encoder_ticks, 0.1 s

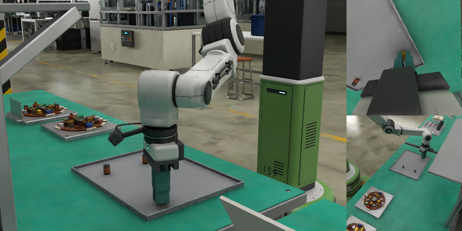R joints -60 35 34 54 -19 -84 -126, 766 327 23, 0 0 -100, 36 93 0, 10. Torso joints 602. Base. Camera 1264 1003 411, -60 -76 -25, -78 62 -1
1361,2441,2439,2666,1834,1090,613,10,602,0,0,2048

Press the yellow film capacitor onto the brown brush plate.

1355,2439,2440,2691,1835,1069,610,0,602,0,0,2048
